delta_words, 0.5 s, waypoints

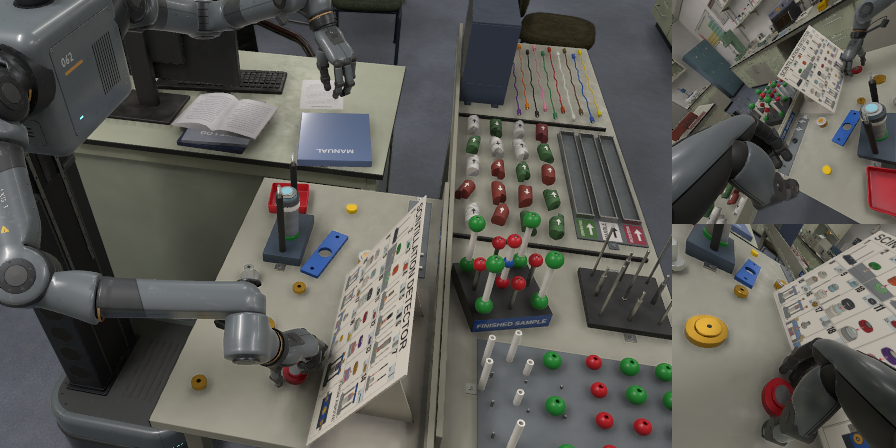R -64 942 654, 0 100 0, 76 0 65, 63, tips 17 7 124, 27 87 125, 6 86 125, -13 40 66. L 3 649 1236, 0 100 0, -63 0 77, 24, tips 17 -26 123, 25 -67 124, 6 -67 125, -13 -40 67. Base. Camera 958, 1 66 75, 100 -2 0

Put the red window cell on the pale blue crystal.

R left 1 down 2 near 1 tipaway 0 close 14t500508500i500492500m500493500r500500500 L down 1 cw 1t500500500i500499500m500500500r500500499 B500500500
